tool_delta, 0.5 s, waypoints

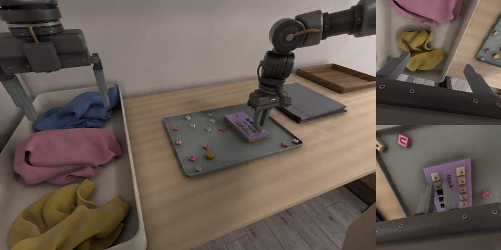R 256 376 526, 0 100 0, -92 0 -39, 18. L -215 172 292, 0 100 0, 91 0 41, 110. Camera 423, 1 59 81, 100 -1 0

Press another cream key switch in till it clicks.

R501500496500500500490 L500499500500500500500
